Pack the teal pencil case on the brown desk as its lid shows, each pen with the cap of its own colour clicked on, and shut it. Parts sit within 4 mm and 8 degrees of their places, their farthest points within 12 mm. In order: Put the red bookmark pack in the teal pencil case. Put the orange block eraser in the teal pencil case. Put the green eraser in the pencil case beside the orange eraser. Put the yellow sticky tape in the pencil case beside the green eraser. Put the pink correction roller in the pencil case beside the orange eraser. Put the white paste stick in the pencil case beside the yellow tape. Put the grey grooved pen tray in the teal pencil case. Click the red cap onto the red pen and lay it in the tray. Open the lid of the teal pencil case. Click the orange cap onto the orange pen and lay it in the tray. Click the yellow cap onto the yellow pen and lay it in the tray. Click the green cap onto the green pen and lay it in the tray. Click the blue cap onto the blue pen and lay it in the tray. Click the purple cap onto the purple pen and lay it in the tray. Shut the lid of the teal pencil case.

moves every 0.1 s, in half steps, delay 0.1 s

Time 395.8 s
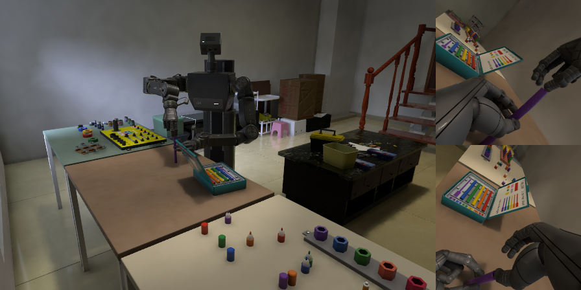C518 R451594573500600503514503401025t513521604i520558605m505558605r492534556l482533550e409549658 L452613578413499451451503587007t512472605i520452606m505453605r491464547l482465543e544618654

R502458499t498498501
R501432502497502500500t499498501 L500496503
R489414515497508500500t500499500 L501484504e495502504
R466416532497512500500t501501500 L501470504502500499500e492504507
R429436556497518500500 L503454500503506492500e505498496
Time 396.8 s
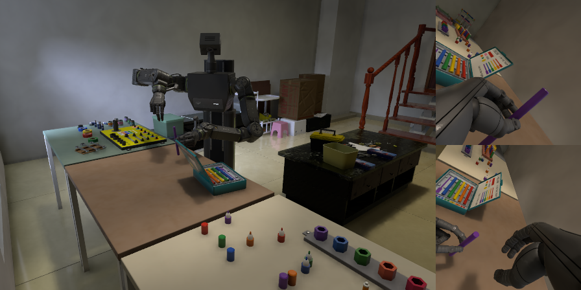C518 R430578588500600500500500400026t512520605i520558605m505558605r492534556l482533550e385540676 L456600578408516464464504593007t513472605i520452606m505453605r491464547l482465543e557607644

R368502601500516500500e409508612 L546432513510532465500
R380500590500514500500e429510601 L535450510506524474500
R404498572503512500500 L521470506
R431498554503510500500
R459496532
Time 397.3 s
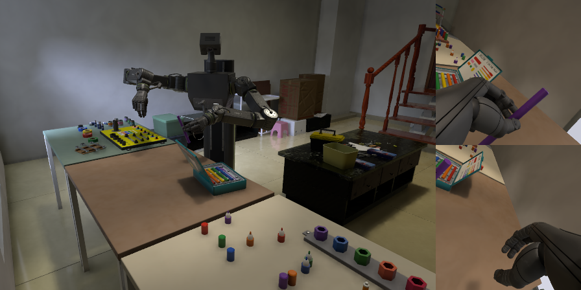C518 R406578605500600499490499401026t512520605i520558605m505558605r492534556l482533550e370541695 L463589581408535482483504598007t513472605i520452606m505453605r491464547l482465543e569590637

hold
R492498507 L503498500
hold
hold
hold
hold
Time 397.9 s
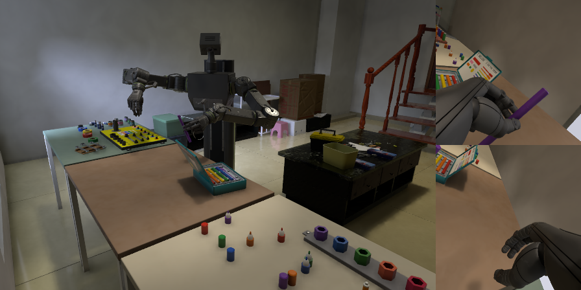C518 R402578608500600500488500401026t512520605i520558605m505558605r492534556l482533550e369541697 L463589581408536483483504599007t513472605i520452606m505453605r491464547l482465543e569590637

B503505498
B508514494
B515525489
B521535484
B527543481
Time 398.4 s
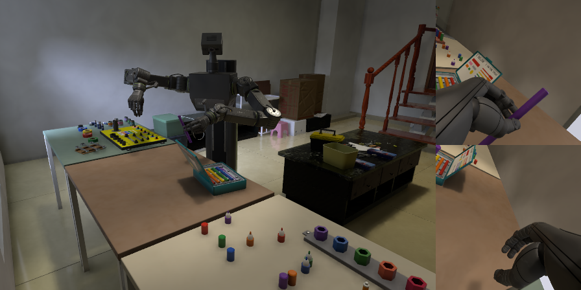C518 R406578603500600500485500401026t512520605i520558605m505558605r492534556l482533550e376541693 L466589574408536485486505599007t513472605i520452606m505453605r491464547l482465543e573590627

B531549478
B534554476
B535557474
B536558473
B536557474
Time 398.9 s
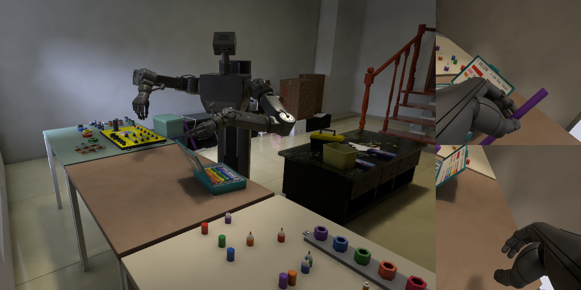C518 R416578585500600500476500403026t512520605i520558605m505558605r492534556l482533550e394541678 L473589551407536494495504600007t513472605i520452606m505453605r491464547l482465543e585590595

B534554476
B531549478
R500498506 B527543480
L498496507499500498500 B522535484
B516526489
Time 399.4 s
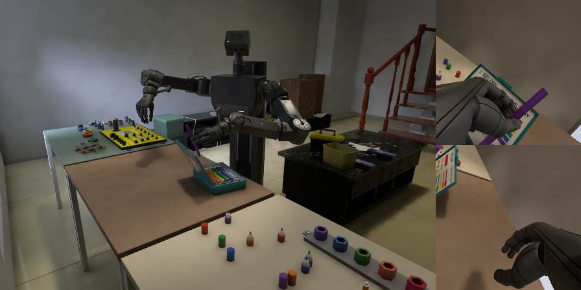C518 R424578569500600501469501405026t512520605i520558605m505558605r492534556l482533550e408541664 L478589531407536501503504600007t513472605i520452606m505453605r491464547l482465543e592590566

B509515493
hold
hold
hold
L502500499
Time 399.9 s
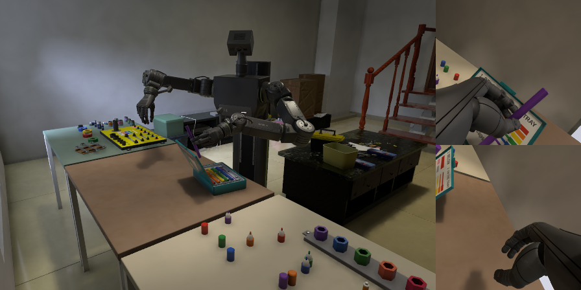C518 R424578568500600500468500405026t512520605i520558605m505558605r492534556l482533550e410541662 L478589529407537502504505600007t513472605i520452606m505453605r491464547l482465543e593589562

hold
hold
hold
hold
L510502502499506493500
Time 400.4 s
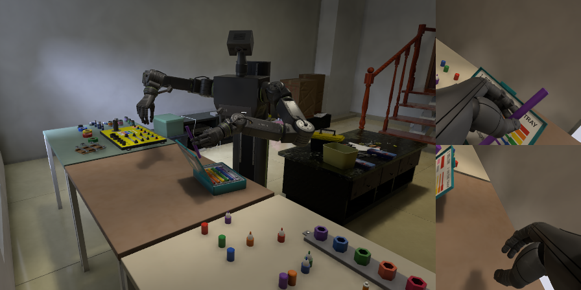C518 R425578567500600500468500405026t512520605i520558605m505558605r492534556l482533550e410541662 L479589528407536502504505600007t513472605i520452606m505453605r491464547l482465543e593589562

L518508500497514484500
L535516501495526470500
L551522501492538457500
L569528501486548446500
L584528499480554440500
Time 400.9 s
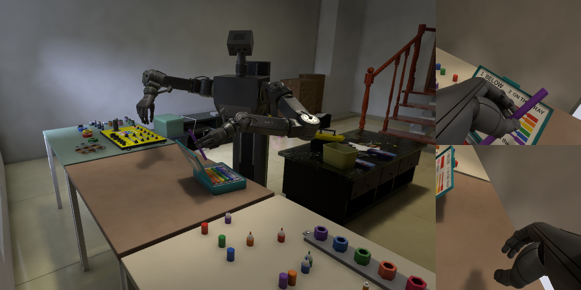C518 R425578567500600500468500405026t512520605i520558605m505558605r492534556l482533550e410541662 L485593529418555516522506597007t513472605i520452606m505453605r491464547l482465543e601578559

L592530500473558438500
L593530504468560438500
L589532505462562440500
L583536508457562444500
L573542508453562448500
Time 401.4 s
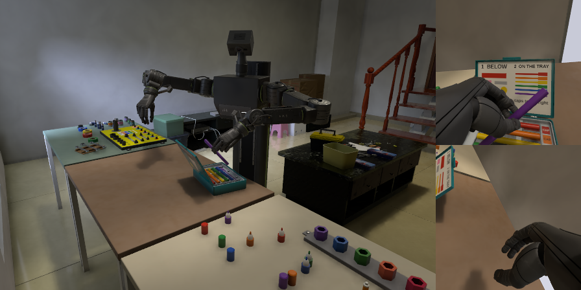C518 R425578567500600500468500405026t512520605i520558605m505558605r492534556l482533550e410541662 L504601529455586525560509579007t513472605i520452606m505453605r491464547l482465543e610564560

L562548510450562451500
L543550510449558459500
L528552508453550467500
L514548507465536478500
L505544503477524486500
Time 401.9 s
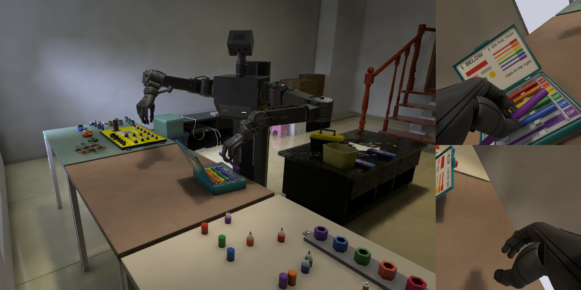C518 R425578567500600500468500405026t512520605i520558605m505558605r492534556l482533550e410541662 L513611530486599506587509549007t513472605i520452606m505453605r491464547l482465543e611563560

L501530504
hold
hold
hold
hold
L497512505e495498497
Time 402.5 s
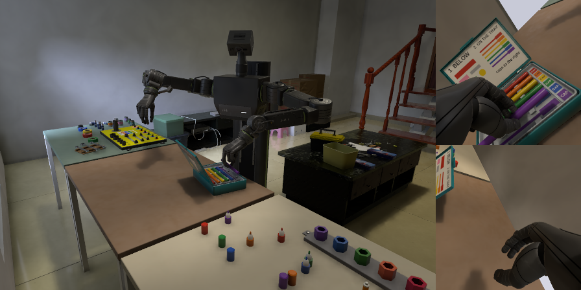C518 R425578567500600500468500405026t512520605i520558605m505558605r492534556l482533550e410541662 L513615530489599501589509544007t513472605i520452606m505453605r491464547l482465543e610564560

L495526510499500498500
L495534510
L497534508
L498524504
hold
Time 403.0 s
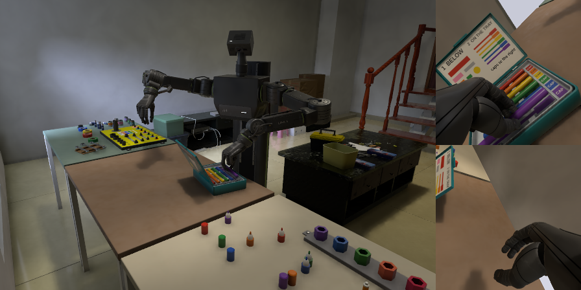C518 R425578567500600500468500405026t512520605i520558605m505558605r492534556l482533550e410542662 L513620531490600501590508544007t513472605i520452606m505453605r491464547l482465543e609565560

hold
hold
hold
Lt501492498i499505499m500504499
Lt500501500i500501500m500501500
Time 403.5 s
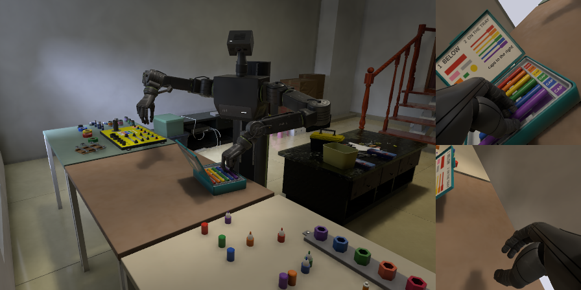C518 R425578567500600500468500405026t512520605i520558605m505558605r492534556l482533550e410542662 L512621531490600501590508544007t513472605i520452606m505453605r491464547l482465543e609566560

Li500499500m500499500
Lt500502500i500498500m500498500
Lt500502500i500497500m500497500
Lt500504500i500496500m500496500
Lt500506500i500492500m500493501r500500502l500501503
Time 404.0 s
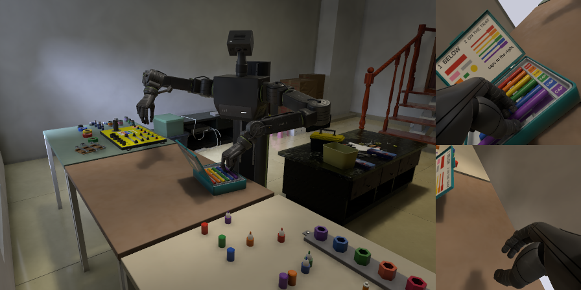C518 R425578567500600500468500405026t512520605i520558605m505558605r492534556l482533550e410542662 L512621531490600501590509544009t513473605i520451606m505452605r491464547l482465543e609566560

Lt500506500i500492500m500493501r500501503
Li500492500m500493501r500502506l501502505
Lt500507500i501493500m501493501l500501503
L501494502t499507501i501494501r500500503l500500502
L503478503t499507501m501495502r500500502l500500501
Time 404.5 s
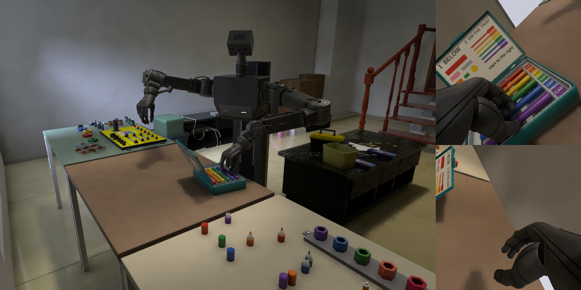C518 R425578567500600500468500405026t512520605i520558605m505558605r492534556l482533550e410542662 L513621531490600501589509544015t513474603i519446604m505446604r492466553l482467548e609565560

L500452503i501497501r500500502l500500501
L494424500500502497500t499505501i500502500m500500501
L475400490500504494500t500498500i500504500m500503499l501500501
L449384475501506492500t500496500m499504499r500500501
L421376460501508489500e402446460
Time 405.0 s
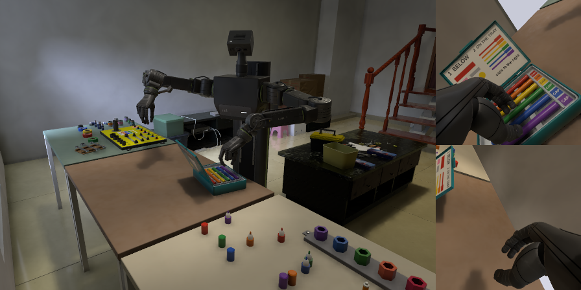C518 R425578567500600500468500405026t512520605i520558605m505558605r492534556l482533550e410542662 L511609531492600501590507543022t512479605i520445605m506444605r492466555l482467549e607561558

L399376450501508489500t500497500
L385380443501508489500l500501501
L377386440501508489500
L376400438501508489500
L378418441500508487500
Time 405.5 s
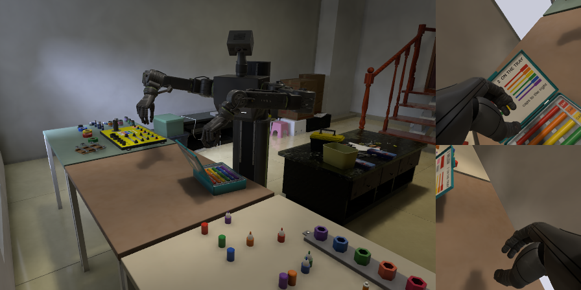C518 R425578567500600500468500405026t512520605i520558605m505558605r492534556l482533550e410541662 L491586519500600503593499538017t512475605i520446605m505446605r492466556l482467550e579550552

L396452450498508489500
L425490465498506489500
L456514480498504491500
L481518490
hold
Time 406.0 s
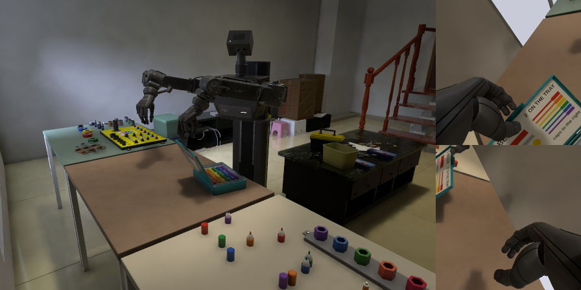C518 R424578567500600500468500405026t512520605i520558605m505558605r492534556l482533550e410541662 L474580511508600503594491533017t512475605i520446605m505446605r492466556l482468550e555547555

hold
hold
hold
hold
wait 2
L504500502
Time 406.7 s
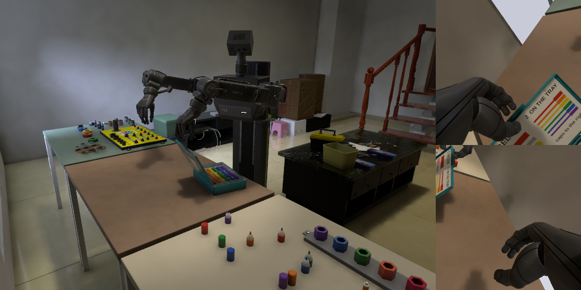C518 R424578567500600500468500405026t512520605i520558605m505558605r492534556l482533550e410541662 L474581511508600503594491533017t512475605i520446605m505446605r492466556l482468550e554547555

hold
hold
L503498500
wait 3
L503480503t500506500i500495500m500494500
L503464503t500511500i500489500m500489500
L503470503t500511500
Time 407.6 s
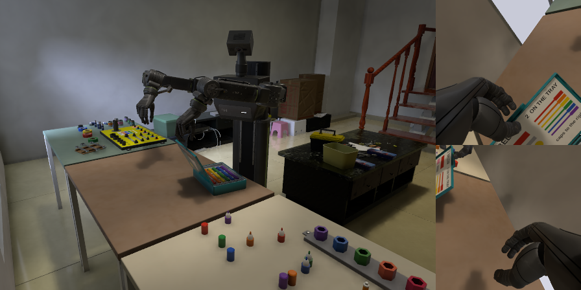C518 R424578567500600500468500405026t512520605i520558605m505558605r492534556l482533550e410541662 L474580510508600503594491533022t512478605i520443605m505443605r492466556l482468550e554546555

L504496505500502500500
L504532502
L504562502i500499500e506528495
L503578500e506536495
L503576503501500502500e506534495
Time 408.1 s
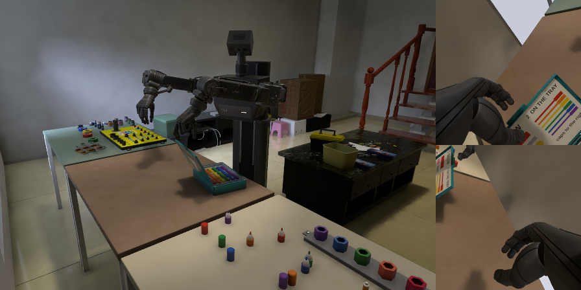C518 R424578567500600500468500405026t512520605i520558605m505558605r492534556l482533550e410542662 L474583511508600503594491533039t512487605i520435605m505435605r492466556l482468550e555549555

L520540511500500506500
L544502523498500507500
L568474533496500511500
L581466541496502514500
L587472546496508517500
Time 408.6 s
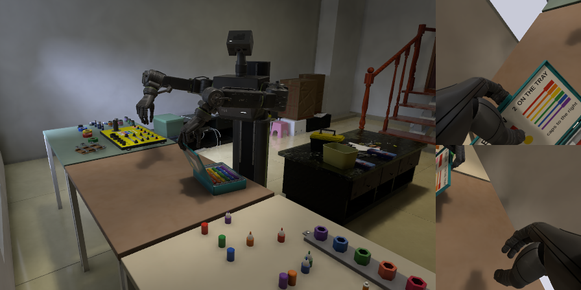C518 R424578567500600500468500405026t512520605i520558605m505558605r492534556l482533550e410541662 L480588514505600501594495533040t512487605i520434605m505435605r492466556l482468550e569551552

L586482548496512517500
L583494547494514521500
L580504544494516526500
L576516543493516535500
L572522538493514541500e621540533
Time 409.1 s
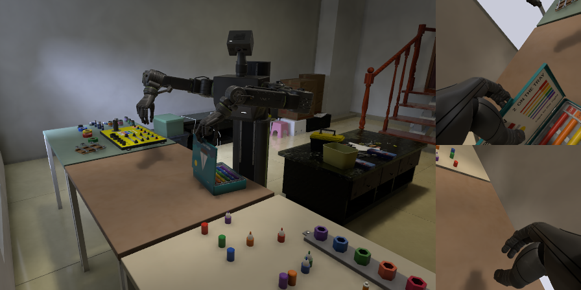C518 R424578567500600500468500405026t512520605i520558605m505558605r492534556l482533550e410542662 L495586522490599497596510525040t512487605i520434605m505435605r492466556l482468550e594556553

L567530535491514545500
L563534533492514546500
L560540533494514548500
L559544531494512548500
L555554527494510542500
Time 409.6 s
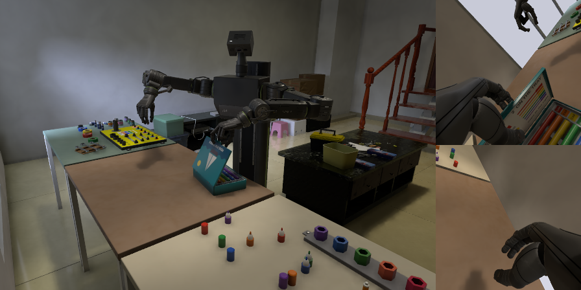C518 R425578567500600500468500405026t512520605i520558605m505558605r492534556l482533550e410542662 L506592529461592494591540515040t512487605i520434605m505435605r492466556l482468550e615564563

L550564521494506536500
L541574517495502525500
L536582514
L526578512
L519572510
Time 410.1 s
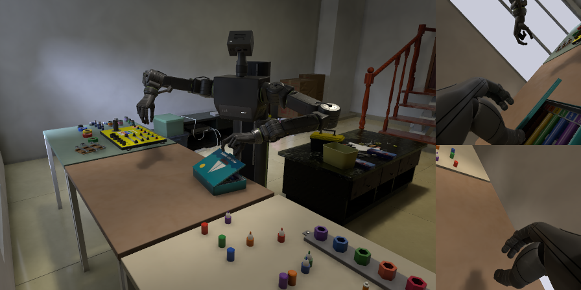C518 R425578567500600500468500405026t512520605i520558605m505558605r492534556l482533550e410542662 L515605532443582493581557510040t512487605i520434605m505435605r492466556l482468550e624574571

L511560506
L507550505
L501542504
L500536503502500499500
L502522506501502492500
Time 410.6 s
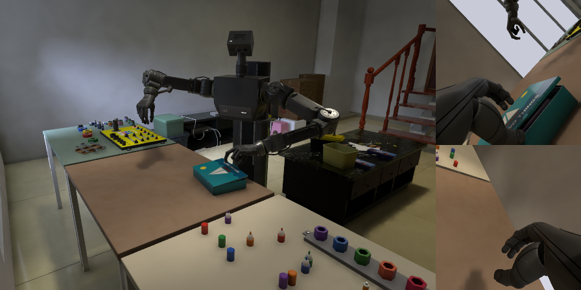C518 R425578567500600500468500405026t512520605i520558605m505558605r492534556l482533550e410542662 L516616533443582492581558510040t512488605i520434605m505435605r492466556l482468550e623580573

L509508508503500485500e498470489
L513498512503500479500e503450485
L516492513503500476500
L519494507503500476500
L521498500502500477500
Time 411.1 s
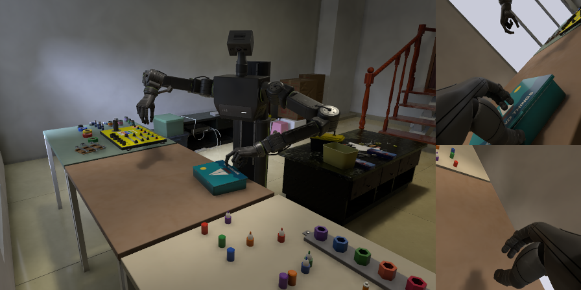C518 R425578567500600500468500405026t512520605i520558605m505558605r492534556l482533550e410541662 L518618535452588494587548511040t512487605i520434605m505435605r492466556l482468550e624573571

L522502492501500483500
L522506486501500486500
L519510486
L515514490500500494500
L509516495
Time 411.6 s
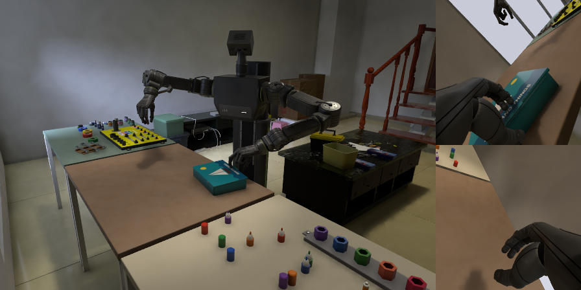C518 R425578567500600500468500405026t512520605i520558605m505558605r492534556l482533550e410541662 L523620533461592495591539511040t512487605i520434605m505435605r492466556l482468550e624570570

L504518499500500497500
L503520500m500501500
L500522500
L500522500
Lm500503501
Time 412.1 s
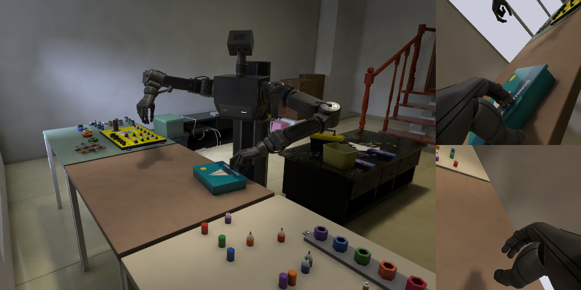C518 R425578567500600500468500405026t512520605i520558605m505558605r492534556l482533550e410541662 L523622532462592495592539511042t512487605i520433605m506432604r492466556l482468550e624571570

Li499502500
Lm500504501
Li499503500
Lm500505501
Rt500498499i500502500m500503500 L500510500t500504500i499499500m499501502
Rt500492499i500508500m500508500 L501496502t500509500i499492500m499494502
Rt500487500i500513500m500513500 L501472502t500509500i499490500m499492502
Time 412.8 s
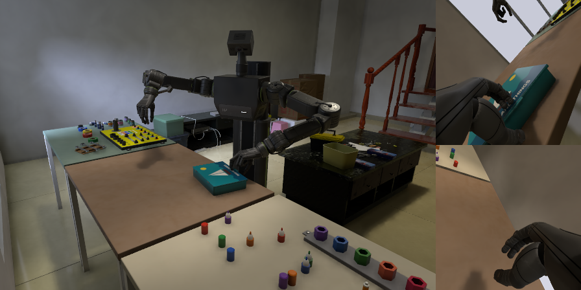C518 R425578567500600500468500405028t512519604i520560605m505560605r492534556l482533550e410542662 L523622532461592495591539511044t512489605i520433605m506432605r492466556l482468550e624572570

Rt500485500i500515500m500514500 L507436505502500493500m499491502
Ri500510500 L518400511501500489500i501498500m500495500
L534378521501500480500i501500500m500499499
L545376527502500475500
L542394524503500473500
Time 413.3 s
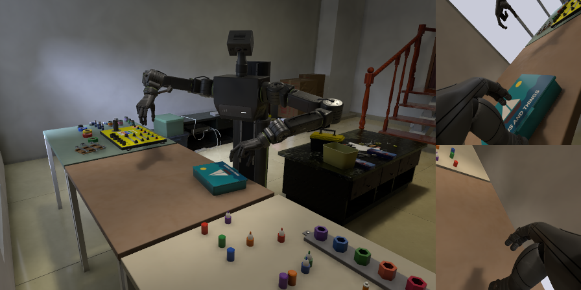C518 R425578567500600500468500405059t512503604i520575605m506575605r492534556l482533550e410541662 L527607534468595496594532511060t512497605i520424605m505424606r492466556l482468550e628564572

L535418520503498479500
L522450513
L512474508502500493500
hold
hold
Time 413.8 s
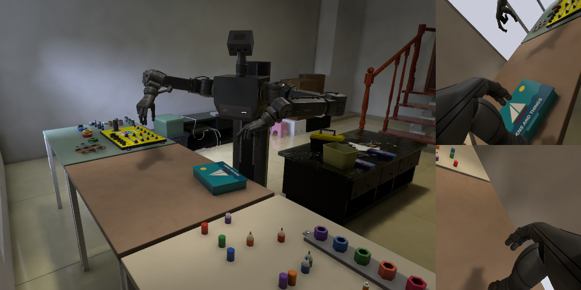C518 R425578567500600500468500405060t512503604i520576605m506575605r492534556l482533550e410541662 L532595537479598497597521513060t512497605i520424605m505424606r492466556l482468550e630560574

hold
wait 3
L497498503
hold
hold
hold
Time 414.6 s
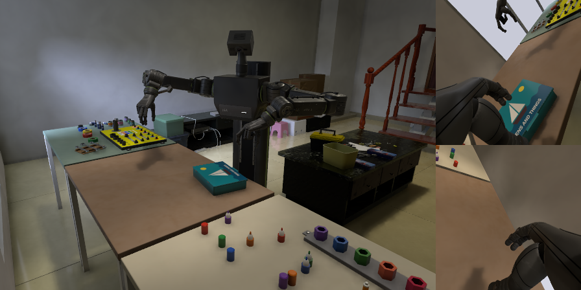C518 R425578567500600500468500405060t512503604i520576605m506575605r492534556l482533550e410541662 L532594537479598498597521512060t512497605i520424605m505424606r492466556l482468550e630560573

hold
hold
hold
hold
hold
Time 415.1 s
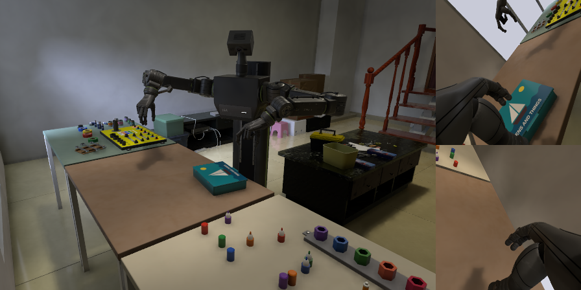C518 R425578567500600500468500405060t512503604i520576605m506575605r492534556l482533550e410541662 L532594537479598498597521512060t512497605i520424605m505424606r492466556l482468550e630560573

hold
hold
hold
hold
hold
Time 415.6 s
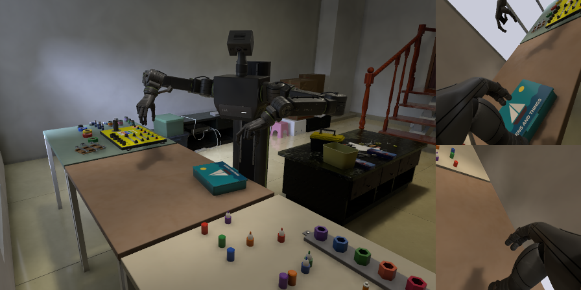C518 R425578567500600500468500405060t512503604i520576605m506575605r492534556l482533550e410541662 L532594537479598498597521512060t512497605i520424605m505424606r492466556l482468550e630560573

done
